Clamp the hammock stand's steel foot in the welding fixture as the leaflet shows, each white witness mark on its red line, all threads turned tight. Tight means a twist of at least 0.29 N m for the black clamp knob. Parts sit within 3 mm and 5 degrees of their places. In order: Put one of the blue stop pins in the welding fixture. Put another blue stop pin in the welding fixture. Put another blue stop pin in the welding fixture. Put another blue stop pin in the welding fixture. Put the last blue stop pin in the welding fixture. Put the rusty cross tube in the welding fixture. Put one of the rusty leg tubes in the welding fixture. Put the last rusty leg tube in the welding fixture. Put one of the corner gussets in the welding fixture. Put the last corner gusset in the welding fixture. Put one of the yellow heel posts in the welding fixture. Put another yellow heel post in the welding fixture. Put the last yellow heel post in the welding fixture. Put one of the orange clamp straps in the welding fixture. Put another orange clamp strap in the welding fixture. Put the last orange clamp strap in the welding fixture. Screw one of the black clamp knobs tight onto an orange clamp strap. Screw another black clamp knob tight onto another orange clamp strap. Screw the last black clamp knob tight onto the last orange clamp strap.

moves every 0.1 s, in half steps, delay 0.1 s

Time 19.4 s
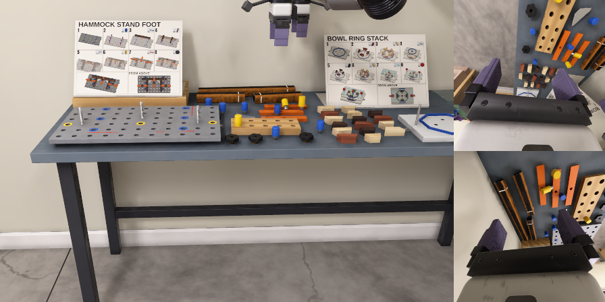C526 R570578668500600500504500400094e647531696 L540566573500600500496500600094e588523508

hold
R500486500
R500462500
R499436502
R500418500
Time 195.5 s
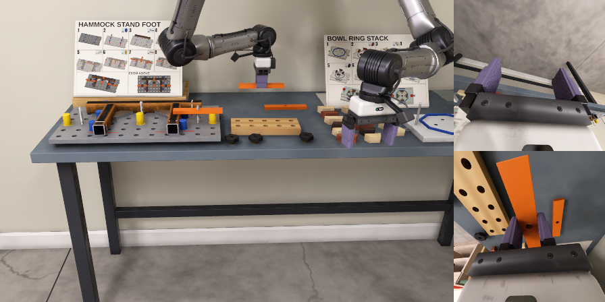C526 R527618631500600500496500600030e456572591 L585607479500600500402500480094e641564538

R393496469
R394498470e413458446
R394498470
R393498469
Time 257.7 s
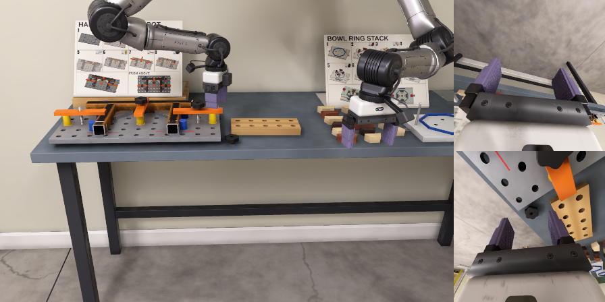C526 R497619575500600500531500595064e425552545 L584607479500600500402500480094e641564538

R540580482500484500500
R520578492
R508562497500498500500
R502538501
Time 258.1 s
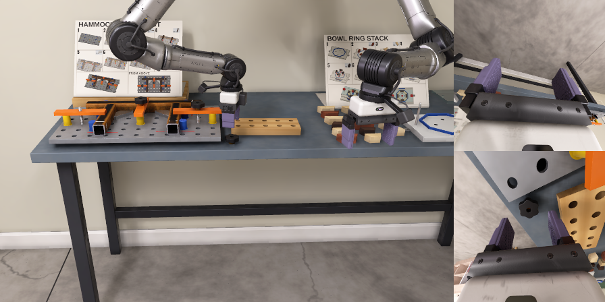C526 R505635571500600500522500598064e434560544 L584607479500600500402500480094e641564538

hold
hold
hold
R500500500
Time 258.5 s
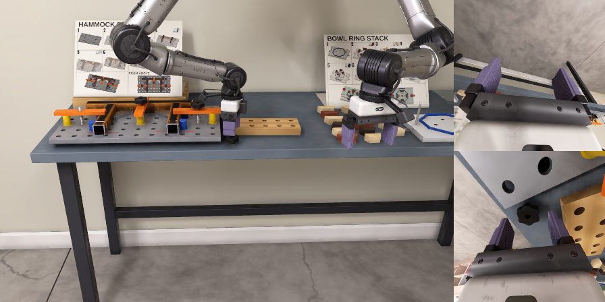C526 R505638571500600500521500598064e434561544 L584607479500600500402500480094e641564538

R501508498
R502520496
R502530496
R501534498e513508495
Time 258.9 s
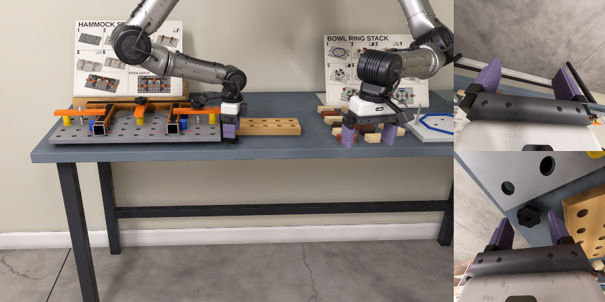C526 R505642571500600500521500598064e436562544 L584607479500600500402500480094e641564538

R498530499
R501520498
R500510500
hold
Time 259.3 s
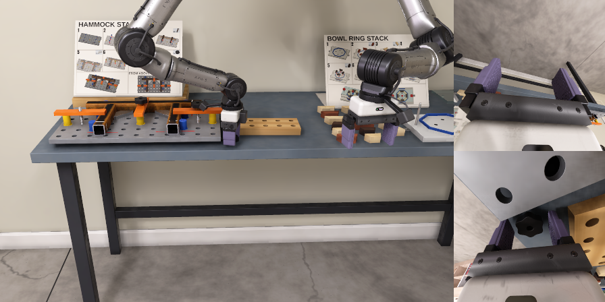C526 R505646571500600500521500598064e437563544 L584607479500600500402500480094e641564538

hold
R500500500500500500460
R500500500500500500460
R500500500500500500460
R500500500500500500460
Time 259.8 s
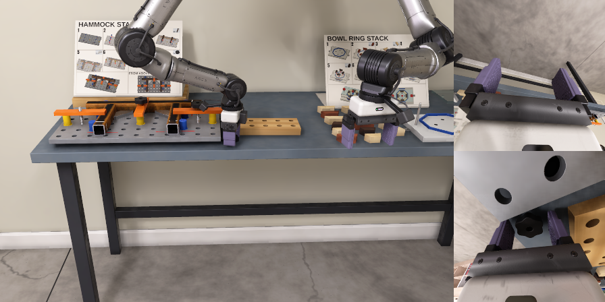C526 R505646571500600500521500598053e437563544 L584607479500600500402500480094e641564538

R500500500500500500460
R500500500500500500460
R500496500500500500490
R500476500500500500490
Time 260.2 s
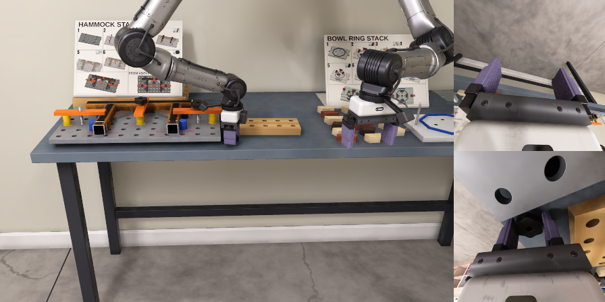C526 R505646571500600500521500598045e437563544 L584607479500600500402500480094e641564538

R497450501500498500490
R486424502
R472408502500494500500
R452410507500488500500e446444491
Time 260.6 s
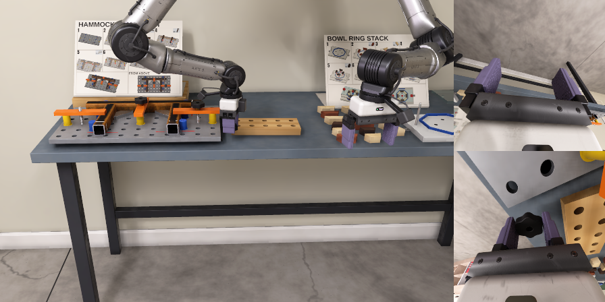C526 R502631571500600500519500598045e431557543 L585607479500600500402500480094e641564538

R433420509500484500500e439430492
R417440510500480500500e432416498
R404460513500478500500e431406504
R396478516500478500500e439402506
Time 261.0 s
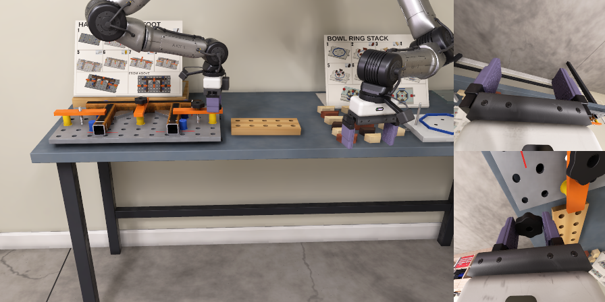C526 R485618573500600500505500600045e417540543 L584607479500600500402500480094e641564538

R392490516500476500500
R393498514500474500500
R393500514500474500500
R393500514500476500500
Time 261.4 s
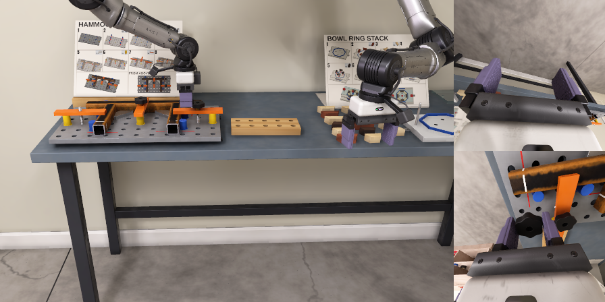C526 R462617577500600500486500599045e407520545 L584607479500600500402500480094e641564538

R392498516499476502500
R395498515499476502500
R395500515500476500500
R393500514500476500500
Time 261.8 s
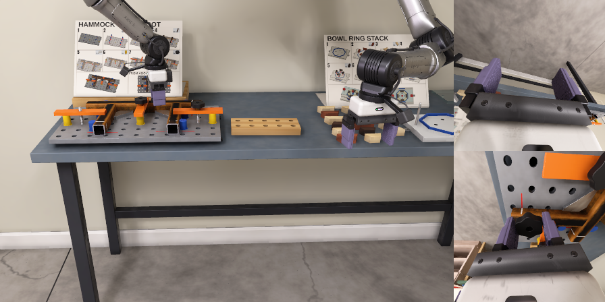C526 R439617580500600500469500595045e403505547 L585607479500600500402500480094e641564538

R393500514500476500500
R395500515500476500500
R395500515502474501500
R395498515499476502500
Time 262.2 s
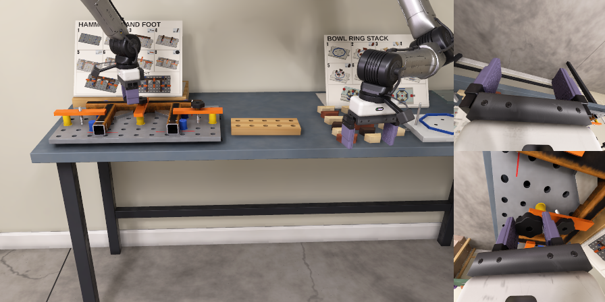C526 R416617584500600500451500587045e402498548 L584607479500600500402500480094e641564538

R395500515499476502500
R395500515500474500500
R395502513500474500500
R397506514500476500500
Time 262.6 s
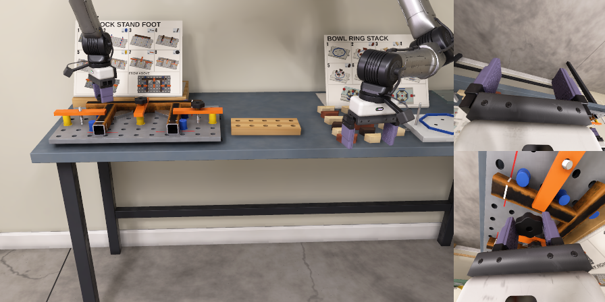C526 R393617587500600500436500577045e402499549 L584607479500600500402500480094e641564538

R404510513500478500500
R427514508500484500500
R453516506500488500500
R479512503
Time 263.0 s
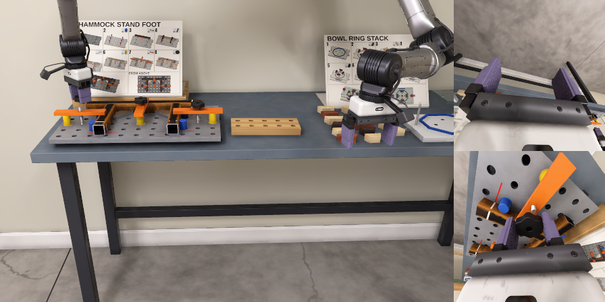C526 R377620590501600500427500568045e403507550 L584607479500600500402500480094e641564538

hold
hold
hold
R500506500
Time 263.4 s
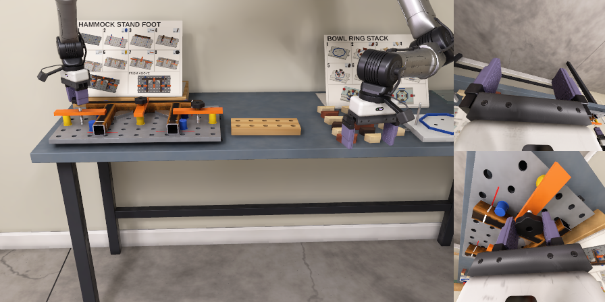C526 R376620590500600500426500567045e403508550 L584607479500600500402500480094e641564538

R500512500499500502500
R500514500e504518496
R500514500
R501514498
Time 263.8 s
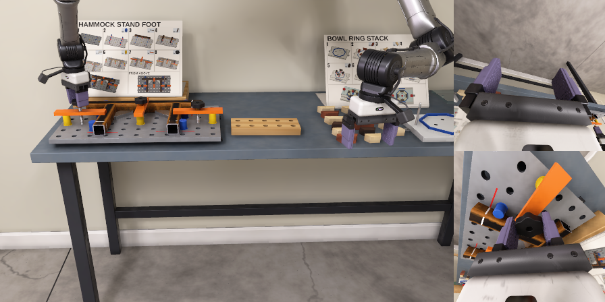C526 R376623590500600500426500567045e404511550 L584607479500600500402500480094e641564538

R500512500500508500500
R500506500500546500500
R500504500500586500500
R500504500500606500500
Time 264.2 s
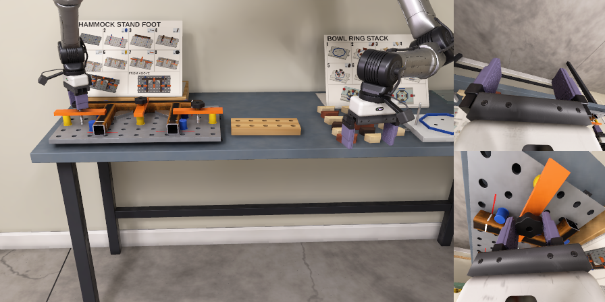C526 R376624590500600500451500587045e404512550 L584607479500600500402500480094e641564538

R500504500500612500500
R500502500500614500500
R501502498500606500500
R501502498500566500500
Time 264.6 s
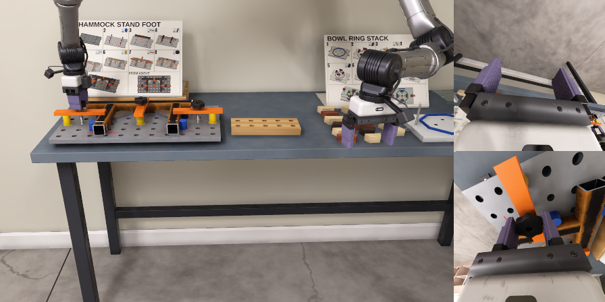C526 R376624590500600500530500595045e404512550 L584607479500600500402500480094e641564538

R501502498498524499500
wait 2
R501502498500500500510
R501502498500500500504
hold
